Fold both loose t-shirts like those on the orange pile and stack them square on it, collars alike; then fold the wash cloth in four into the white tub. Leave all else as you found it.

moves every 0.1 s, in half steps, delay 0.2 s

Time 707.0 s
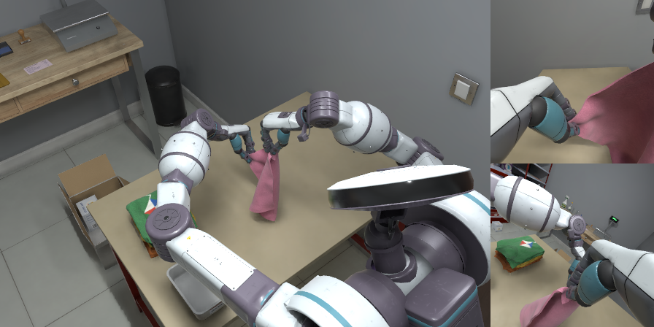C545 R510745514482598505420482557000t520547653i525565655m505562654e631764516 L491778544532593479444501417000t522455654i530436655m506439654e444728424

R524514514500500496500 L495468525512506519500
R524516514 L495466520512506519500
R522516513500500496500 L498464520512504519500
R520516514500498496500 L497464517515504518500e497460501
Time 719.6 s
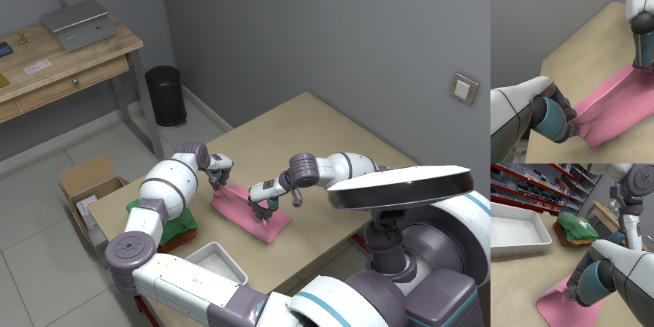C545 R501799490495600501403495522000t520547653i525565655m505562654e636784503 L464798526484599504433492426000t522454654i530436655m506439654e425723399

R522522522 L523524525496500502500
R520522521500496500500 L521524524495500504500
R518524520500494500500 L518524525495500504500
R518524520500494500500 L518524525494500503500
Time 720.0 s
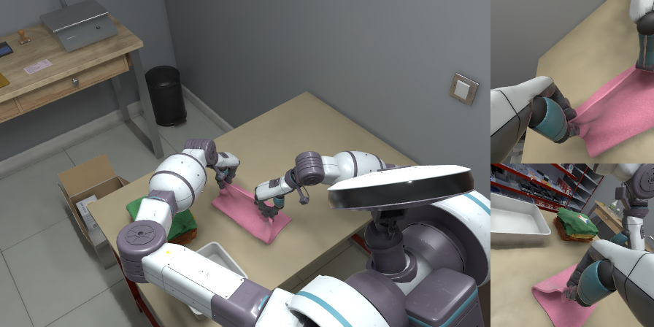C545 R506803495495600501402495520000t520547653i525565655m505562654e644782502 L469803531482598501434488426000t522454654i530436655m506439654e430723407

R518524517498494499500 L516524521492500502500
R517522515499494497500 L515522518495500501500
R513522513501494498500 L511522516495500501500
R512520512500496500500 L508520514495500501500
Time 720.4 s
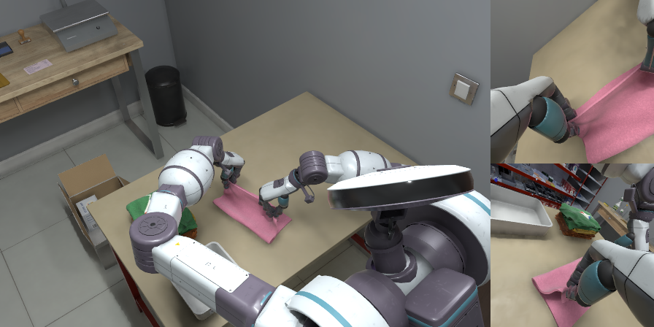C545 R510808499496600501401496515000t520547653i525565655m505562654e649780502 L472807536480598496434484427000t522454654i530436655m506439654e436726414

R510518511498496499500 L509518512
R508514510 L508516510497498501500
hold
R502504501 L501502503
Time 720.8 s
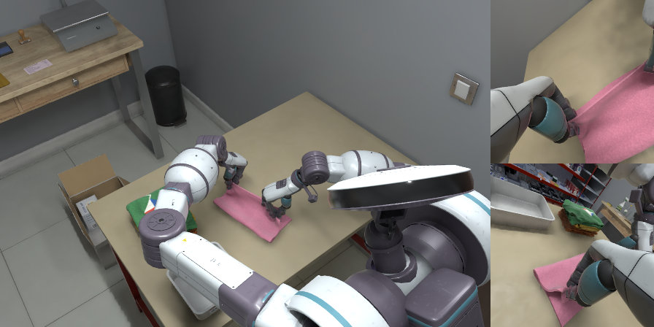C545 R512812501497600500401497513000t520547653i525565655m505562654e652779501 L474811538480598493434481427000t522454654i530436655m506439654e439728418

hold
L500500500
hold
hold
R503504502 L501506505497500501500
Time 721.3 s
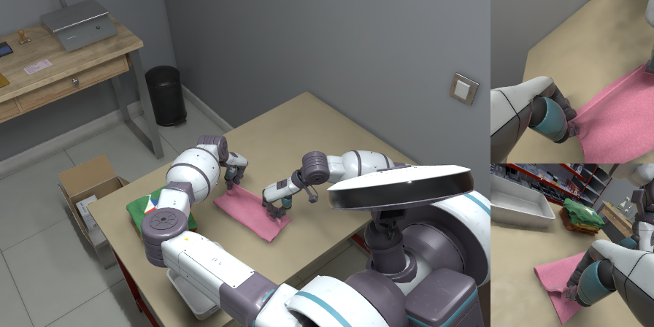C545 R512812501497600500401497513000t520547653i525565655m505562654e652779501 L474812538480598493435481427000t522454654i530436655m506439654e440728419

R508510507501498498500 L504510509496500500500
R511516509 L507516511494500499500e520504521
R509518508500500500500 L506516513495500497500
R509516505 L505516512497500498500
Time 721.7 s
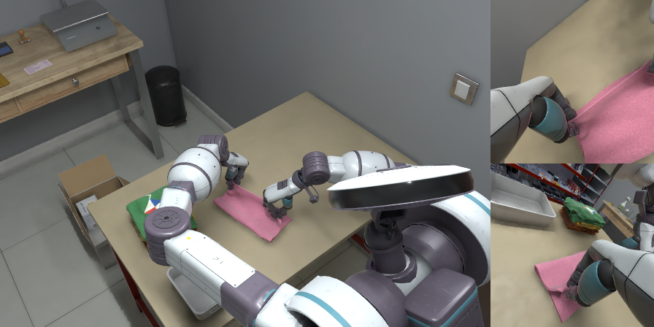C545 R513814502497600501401497512000t520547653i525565655m505562654e653779501 L475813540480598490435479427000t522454654i530436655m506439654e442729421

R509514505 L504514509497498498500
R505508503 L502508504
L501504503
hold
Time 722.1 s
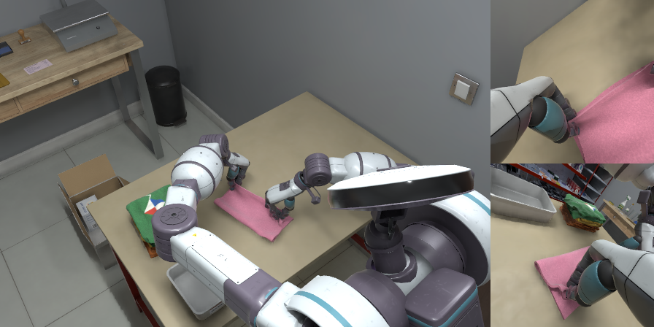C545 R515817503497600500401497512000t520547653i525565655m505562654e655779500 L476816541482598487435478427000t522454654i530436655m506439654e445731424

hold
Lt501479493i499515494
R502498501t503518493i504487495m501500498 L499498502t501488495i500507497m500498499
R504498500t502499498i503505499m501512500 L501496503504500498500t500503499i500490501m500485501
R505498499t501485500i503519499m501518500 L501496505506500494500t499514500i500481500m500479501
R505498499t500482500i501520499 L501498505507500492500t500517500i500479499m500484500
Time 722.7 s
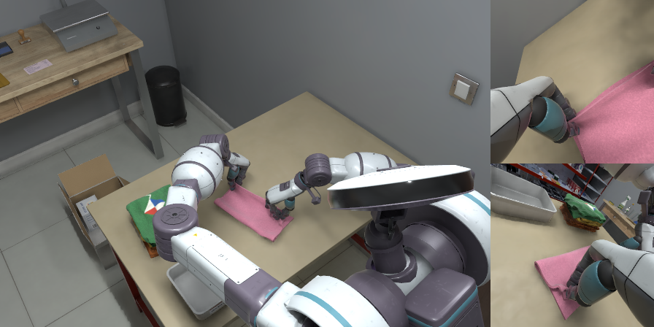C545 R515817503497600500401497512000t521547653i528565655m505563654e656779500 L476816542482598488435479427000t522454653i530435655m506437654e445731424

R507496500t500483501i501518500m500514501 L502498508509500493500m500488500
R507498500t500493500i501507500 L502496508509500493500t500505500i500494499
R507498500t500499500i500501500 L505496508509500493500i500499500
R507496500 L505494508507500492500
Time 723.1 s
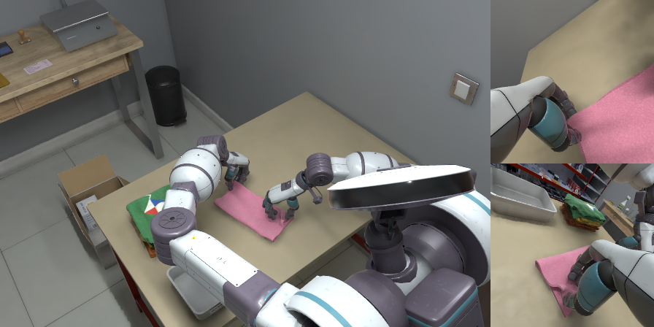C545 R516816503497600500401497512035t522530653i530586654m506583654e657778500 L476815543486599493434486426034t522470653i530414655m506417654e444734422

R507494500 L504494509507500492500
R505492499 L503492511509500493500
R505488499 L503488511509500493500
R504482500 L505482512509500493500
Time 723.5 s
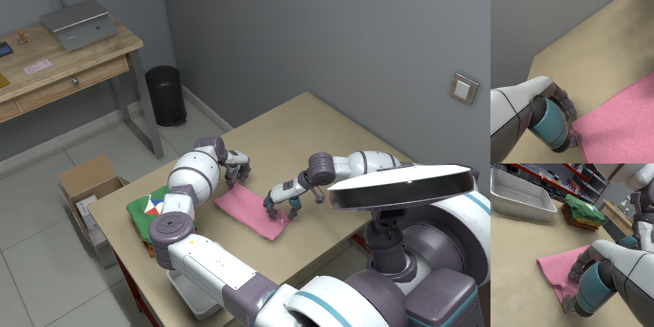C545 R518815503497600500401497512036t522530653i530586654m506586655e659777500 L478814546492600499433494426035t521470653i530414655m506414655e443736421

R504476500 L506480513506500494500e499498497
R504472500 L508476514505500496500e501490505
R505468499 L507468516
R505462499 L505462512
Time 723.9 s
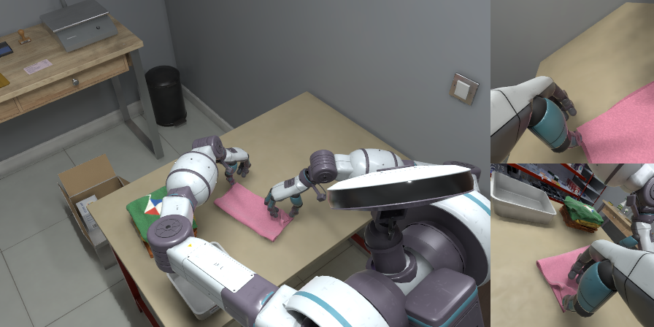C545 R519811503497600501401497512036t522530653i530586654m506586655e659775501 L479811548496600503433500426035t521470653i530414655m506414655e443736420

R504460498 L504458509
R503472499 L501472505
hold
hold
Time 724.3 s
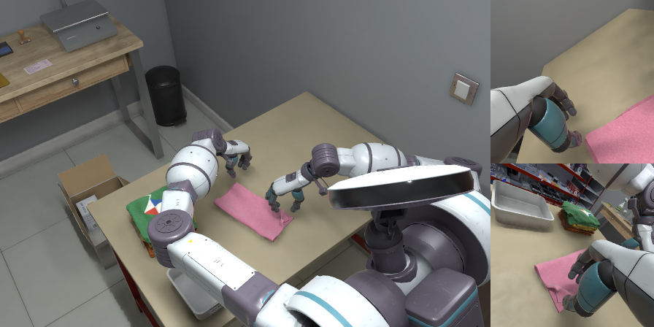C545 R520804503497600501401497512036t522530653i530586654m506586655e659772502 L480803551496600504433500426035t521470653i530414655m506414655e443733422

hold
R501496505500506500500 L499494495500494500500t500501500i500499500m500499500
R505490512499512502500 L497488489499488497500t500504500i500496500m500495500
R509486517497516501500 L495484485499482497500t500508500i500492500m500492500
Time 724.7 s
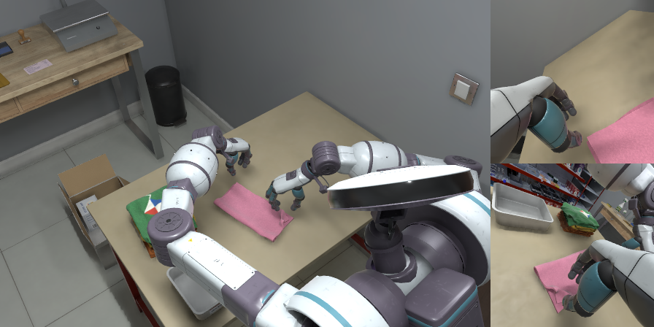C545 R520803503497600500401497512036t522530653i530586654m506586655e659772502 L480803551496600504433500425035t521470653i530414655m506414655e443732421

R510488518497520501500 L495482485499480497500t500510500i500490500m500490500e476470477
R512486523497522501500 L495480481499476497500t500511500i500489500m500489500
R512484528499524502500 L494480478500474496500t500512500i500489500m500489500
R511480532499528502500 L497482477500472496500t500512500i500489500m500489500
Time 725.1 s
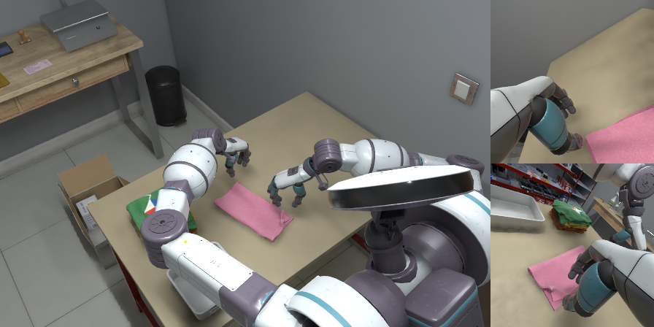C545 R522800507496600499404497527036t522530653i530586654m506586655e661771502 L479799547498600503446501416056t521480654i530404655m506403655e438727417

R511482532497528501500e503490502 L497482477500470496500t500509500i500492500m500492500
R509482536497528501500e502490504 L498486476499468497500i500495500
R510484538497528501500 L500490477499470497500
R510484538497522501500 L505498475499470497500
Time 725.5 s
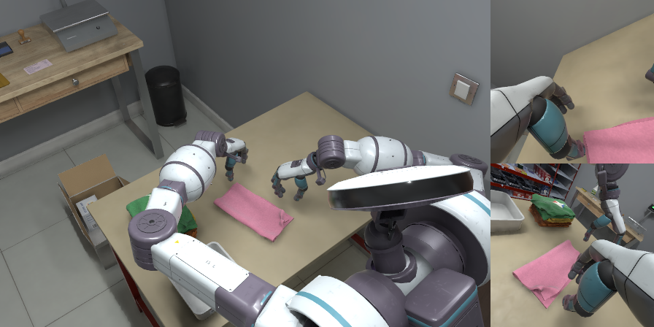C545 R524796514495600498411497546036t522530653i530586654m506586655e663769502 L478795542500600503466502406078t521492654i530392655m506392655e433719411

R511484541500514500500 L507498476499470497500e491468488
R509482545500508500500 L508500475498470499500
R508484549500506500500 L509500473498470499500
R507484551499506502500 L510504471498468499500
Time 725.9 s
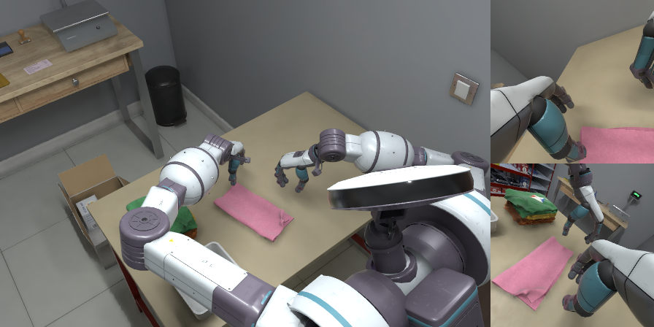C545 R526793521494600497417497556036t522530653i530586654m506586655e663767503 L479795538501600503484503401080t521492654i530392655m506392655e430712408

R504484553499506502500 L510504471500468500500
R503482555499506502500 L513504470499470502500e498494496
R503484558499506502500 L516504470497470501500e500494500
R503486558499506502500 L516504470498470499500e500498500
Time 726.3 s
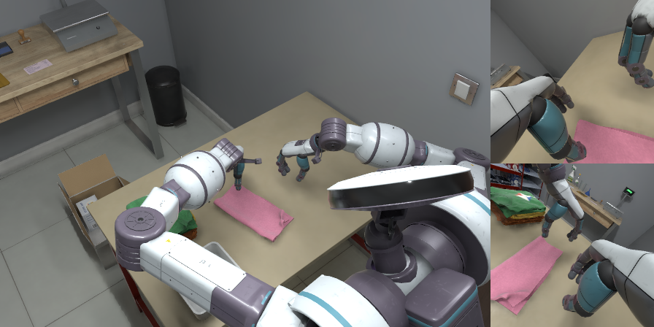C545 R527790533493600496420497559036t522530653i530586654m506586655e663765504 L481796531500600503510503401080t521492654i530392655m506392655e429712405

R503488555499506502500 L514506471500468500500
R501488554500506500500 L513506473499468502500
R501488554500506500500 L515506474497470501500
R499488553499506502500 L517508475497470501500
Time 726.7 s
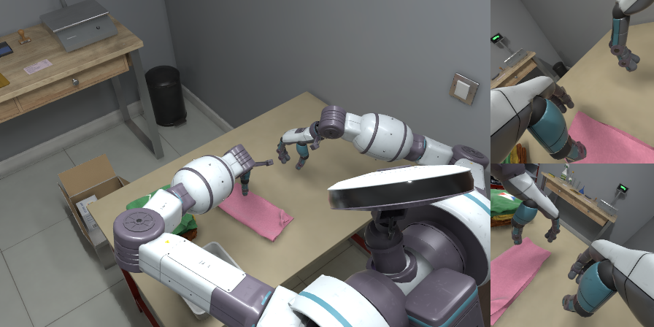C545 R528787545492600495422497563036t522530653i530586654m506586655e661764506 L484796525500600503532503405080t521492654i530392655m506392655e429712405

R500490551499506502500 L517510475497470501500e512504519
R500494547500506500500 L518512478499470502500e512506519
R498494543500508500500 L517516482500470500500e516510524
R496496539500510500500 L518526485498470499500
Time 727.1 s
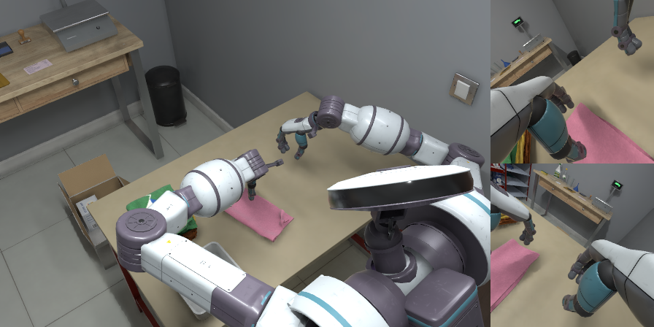C545 R528785554491599494425497566036t522530653i530586654m506586655e658764508 L486798520499600502550502413080t521492654i530392655m506392655e430714408

R497496537502510501500 L516532489497472501500
R497496533502508501500 L517536491497474501500
R497496528500508500500 L516536493497476501500
R497498524500506500500 L515532495499480502500
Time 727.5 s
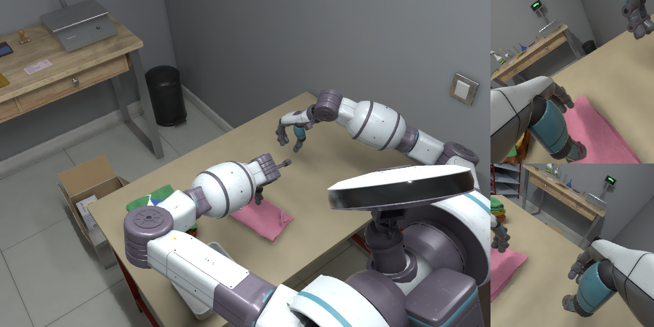C545 R527784563491599495429497571036t522530653i530586654m506586655e654764509 L490804517499600502569502427080t521492654i530392655m506392655e434719413

R498498520502504501500 L510526494499484502500e517514522
L506514497
R499498502501502498500
L498500499500500500500
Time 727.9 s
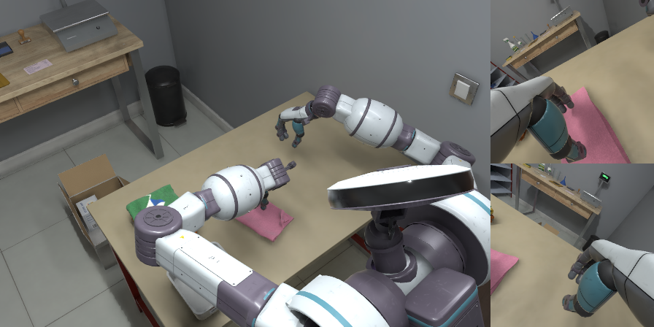C545 R527784567490599495432497573036t522530653i530586654m506586655e652765510 L492809516499600502576502436080t521492654i530392655m506392655e437722417

R498500499500500500500
hold
hold
L502514501
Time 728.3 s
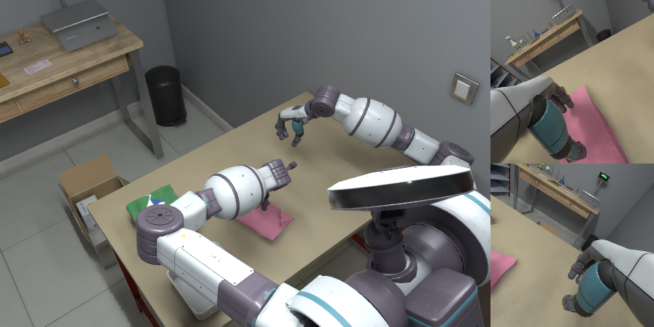C545 R527784567491599495432497573036t522530653i530586654m506586655e652765510 L492809516499600502577502436080t521492654i530392655m506392655e437722416

L500528500
L501536498
L500532500
L501528498e503512502
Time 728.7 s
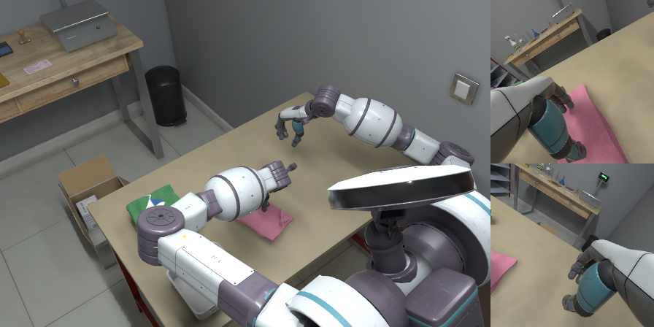C545 R527784567491599495432497573036t522530653i530586654m506586655e652765510 L492813516499600501577502436080t521492654i530392655m506392655e438725417

L500522500
L502516501
L503512499
L501506498
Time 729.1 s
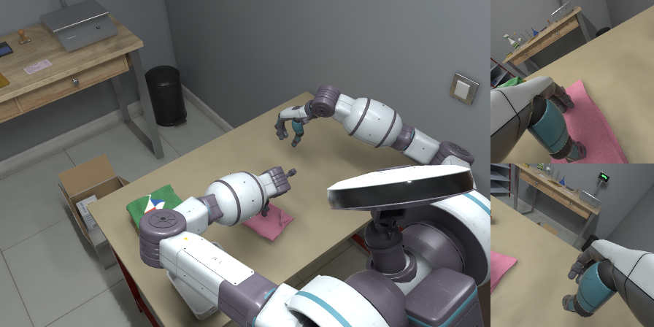C545 R527784567491599495432497573036t522530653i530586654m506586655e652765510 L492818516499600502576502436080t521492654i530392655m506392655e438728417

hold
L500506500
hold
Lt501499500i500501500m500502500
Lt501496500i500505500m500505500
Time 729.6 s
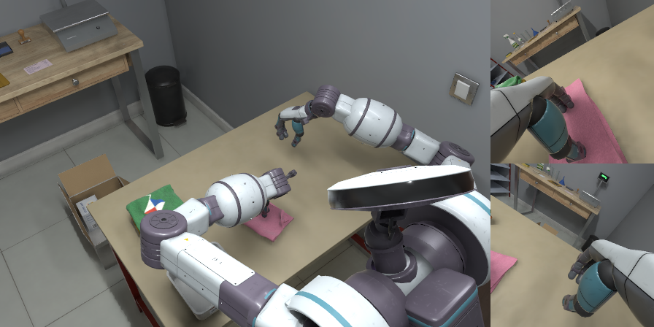C545 R527784567491599495432497573036t522530653i530586654m506586655e652765510 L493818516499600502576502436080t521492653i530391655m506392655e439728417

hold
Lt500496500i500505500m500505500
Lt500496500i500505500m500505500
Lt500496500i500505500m500505500
Lt500496500i500505500m500505500
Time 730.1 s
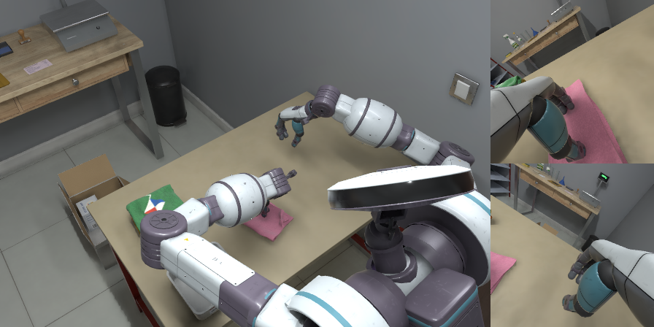C545 R527784567491599495432497573036t522530653i530586654m506586655e652765510 L493818516499600502576502436072t521490653i530397655m506397654e439728417

Lt500495500i500505500m500505500
Li500505500m500505500
Lt501495500i500505500m500505500
Lt501495500i500505500m500505500
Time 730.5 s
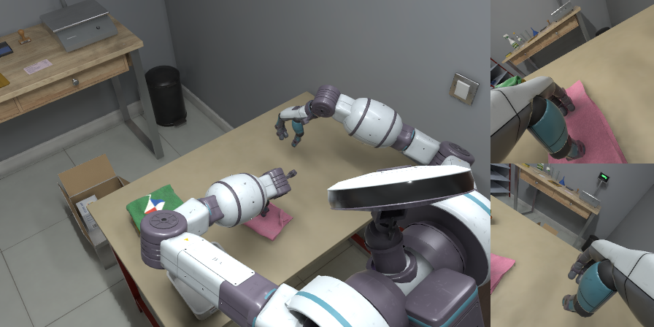C545 R527784567491599495432497573036t522530653i530586654m506586655e652765510 L493818516499600502576502436063t521487653i530403655m506404654e439728417

Lt500495500i500505500m500505500
Lt500495500i500505500m500505500
Lt500495500i500505500m500505500
Lt500495500i500506500m500505500
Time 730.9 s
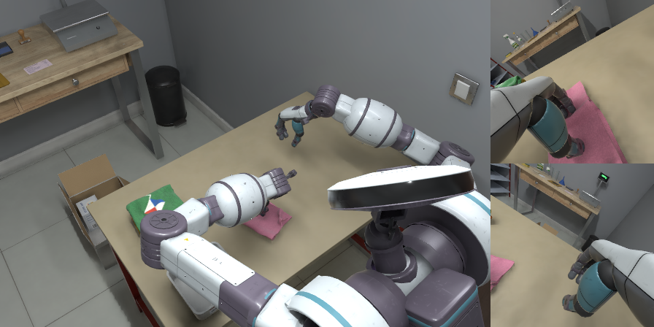C545 R527784567491599495432497573036t522530653i530586654m506586655e652765510 L493818516499600502576502436053t521483653i530408655m506409654e439728417

Lt500495500i500506500m500505500
Lt500494500i500506500m500505500
Lt500494500i500506500m500505500
Lt501494500i500506500m500505500
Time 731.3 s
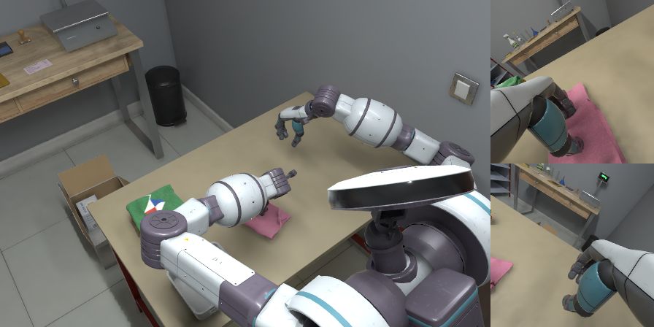C545 R527784567491599495432497573036t522530653i530586654m506586655e652765510 L493818516499600502576502436045t521479653i530414655m506414654e439728417

Lt501494500i500506500m500505500
Lt500494500i500506500m500505500
Lt500494500i500507500m500505500
Lt500493499i500507499m500505500
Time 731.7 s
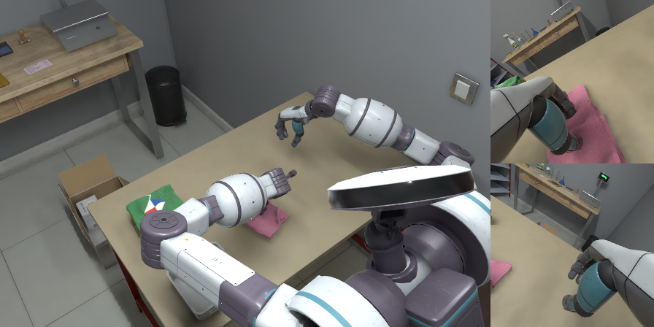C545 R527784567491599495432497573036t522530653i530586654m506586655e652765510 L493818516499600502576502436033t521474654i530421655m506420654e439728417

Lt500493499i500507499m500505500
Lt500493500i500507500m500505500
Li500505500m500505500
Lt500494500i500506500m500505500
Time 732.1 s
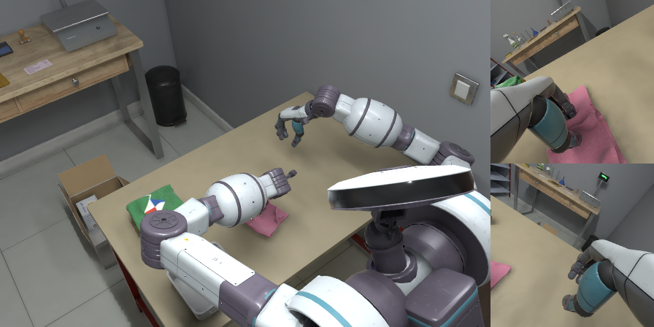C545 R527784567491599495432497573036t522530653i530586654m506586655e652765510 L493818516499600502576502436020t521468653i530428655m506426654e439728417

Lt500493500i500508499m500505500
Lt500497499m500505500
Li500504499m500505500
Li500502499m500506499
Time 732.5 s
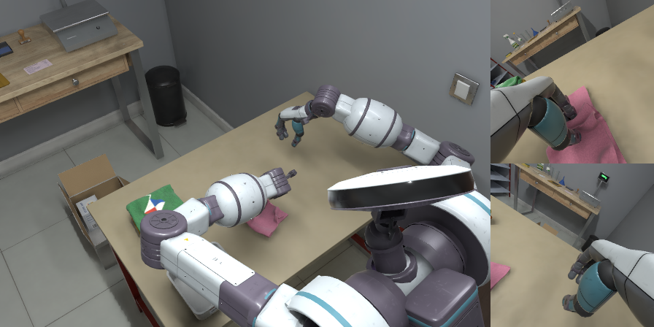C545 R527784567491599495432497573036t522530653i530586654m506586655e652765510 L493818516499600502576502436014t521467654i530432656m506431655e438728417

Lm500506499
Lm500506499
Lt501493499i500505498m500501499
Lt501488498i499508497m500502498
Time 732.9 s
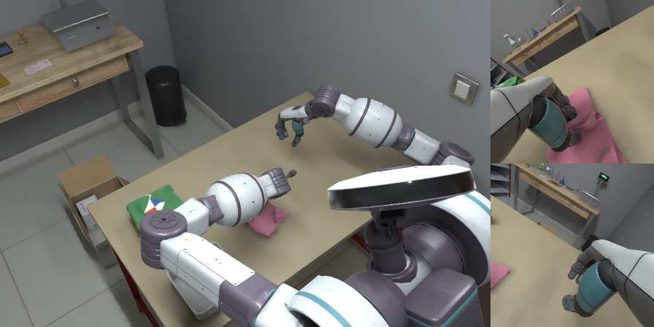C545 R527784567491599495432497573036t522530653i530586654m506586655e652765510 L492818516499600502576502436013t521468653i530433655m506436655e438728417

Lt502483496i499511496m500504497
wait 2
Li500509497m501504498
Lt501489498i500504499m501500500
Lt501505500i500485502m500482502
Lt500521501i500468502m500466502
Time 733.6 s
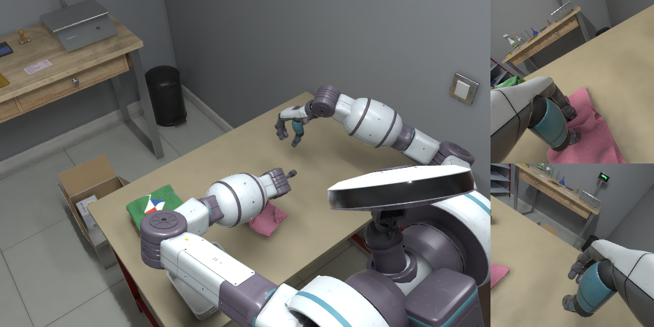C545 R527784567491599495432497573036t522530653i530586654m506586655e652765510 L493818516499600502576502436010t521466653i530435655m506435654e438728417

Lt500527500i500464500m500462500
Lt500528499i500471498m500471498
Lt500520498i500474496m500477497
Lt501513498i500481496m500484497
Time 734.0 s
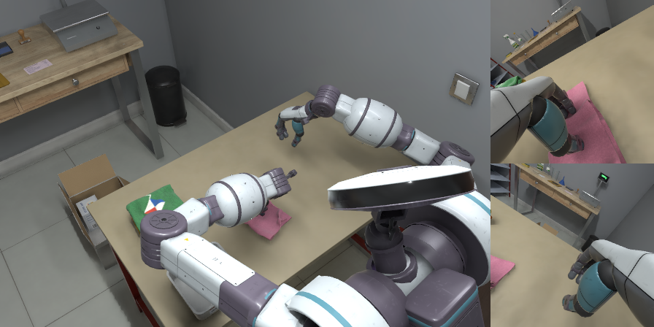C545 R527784567491599495432497573036t522530653i530586654m506586655e652765510 L493818516499600502576502436076t521492653i530397655m506395654e439728417

Li500486496m500489498
Lt500502500i500499500m500496500
Lt500492501i500511502m500505502
Lt500486501i500516503m500508502
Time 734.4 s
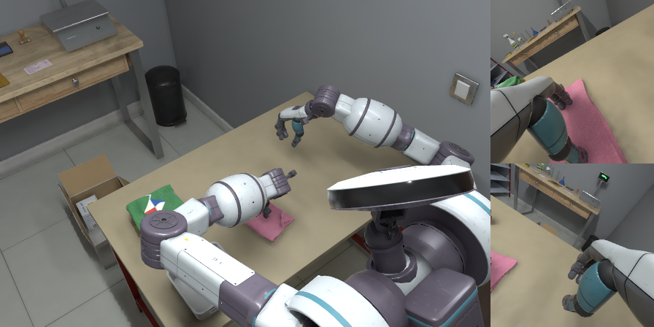C545 R527784567491599495432497573036t522530653i530586654m506586655e652765510 L493819516499600502576502436095t522499652i530382652m506383652e439728417

Lt500485501i500514502m500509501
Lt500488501i500510501m500507501
Lt500493500m500505500
Lt500497500m500504500
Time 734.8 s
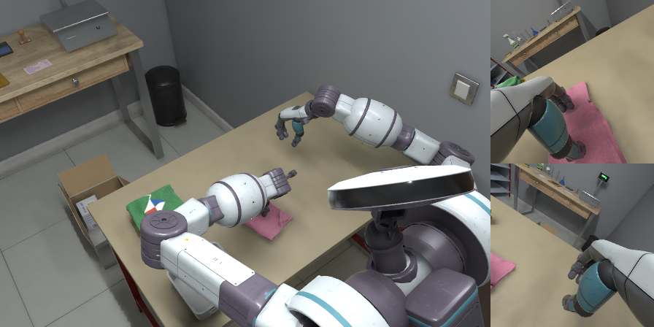C545 R527783567491599495432497573036t522530653i530586654m506586655e652765510 L493819516499600502576502436071t522486653i530397655m506392654e439728417

Lm500503500
Li500502500m500503501
hold
Lt500500499m500502500
Li500502500
hold
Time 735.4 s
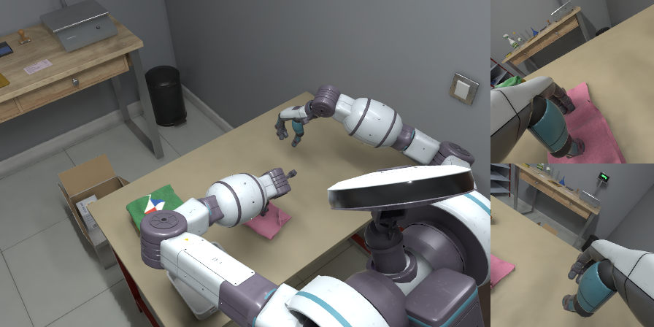C545 R527784567491599495432497573036t522530653i530586654m506586655e652765510 L493819516499600502576502436065t521485653i530401655m506398654e439728417

Lt500499501m500501500
hold
Lm500501500
hold
hold
Lt500500499
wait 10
Lt500501501i500499500m500500501
Lt500506501i500494500m500495501
Lt500511501i500488500m500490500
Lt500512500i500487500m500489500
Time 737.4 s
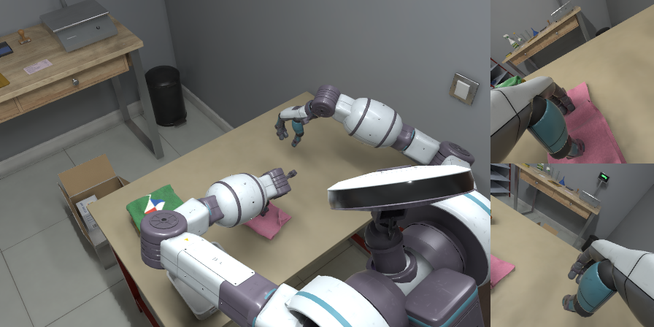C545 R527784567491599495432497573036t522530653i530586654m506586655e652765510 L493819516499600502576502436066t521486653i530400655m506398655e439728417

L500504500t500511499i500489499m500490499
Lt500508499i500493499m500494500
Li500495499m500496500
Li500497500
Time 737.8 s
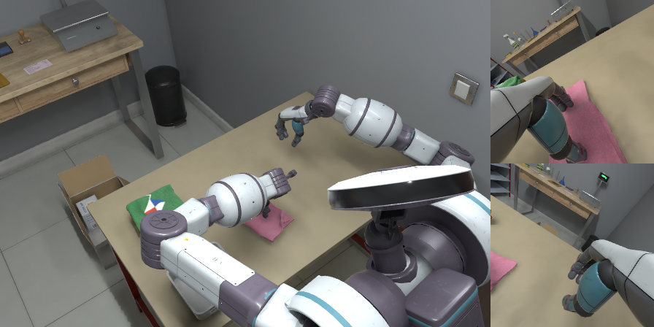C545 R527784567491599495432497573036t522530653i530586654m506586655e652765510 L493819516499600502576502436093t521499653i530385654m506385654e439728417

Li500499500
hold
Lt501501500i500501500
Li500501500m500499500
Lt501500500i500502500
L501502498m499500500
Li500502500
Lt501500500i500502501
Li500502501
Lt501499501i500502501m500501501
L500500500
L500496500m501501500
L500492500t500497500
